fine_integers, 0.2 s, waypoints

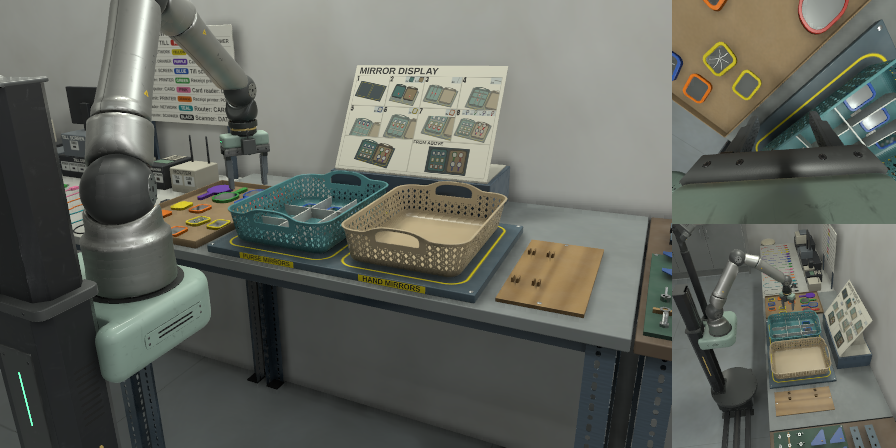R 541 133 101, 0 0 -100, 79 -61 0, 72. Base. Camera -582 -751 479, 82 47 -33, 48 -87 -4
54054,13301,10118,-28198,-13835,-41,7215,0,0,0

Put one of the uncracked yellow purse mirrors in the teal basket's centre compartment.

51283,18878,5959,-23314,-21067,-49,7214,-1,-68,0
